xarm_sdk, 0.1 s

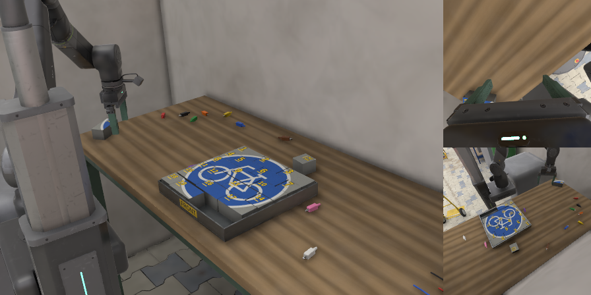R 375 -322 947, -1 0 -100, -82 58 1, 110. Camera -1097 134 1555, 79 -44 -43, -52 -85 -7
arm.set_servo_cartesian([375.0, -322.0, 947.1, 179.4, -0.6, -125.2])
arm.set_gripper_position(850)

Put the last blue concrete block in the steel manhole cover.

arm.set_servo_cartesian([436.0, -321.3, 945.3, 179.8, 0.0, -130.7])
